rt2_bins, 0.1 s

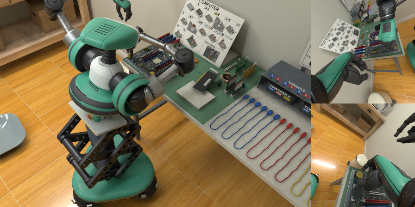R 359 197 901, 2 -2 -100, 26 96 -1, 18, tips 15 24 124, 15 71 125, 6 43 73, -10 40 64, -22 40 57. L 455 364 1025, 1 0 -100, -49 87 -1, 13, tips 15 -33 125, 24 -61 126, 7 -61 126, -10 -41 66, -21 -39 59. Base. Camera -416 -951 1964, 44 51 -74, 76 -65 -1

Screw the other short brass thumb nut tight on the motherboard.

0 128 127 128 128 129 164 204 128 128 128 128 128 128 128 128 128 128 128 128 129 128 129 128 128 128 128 128 128 219 128 128 128 128 128 128 128 128 128 128 128 128 128 128 128 128 128 128
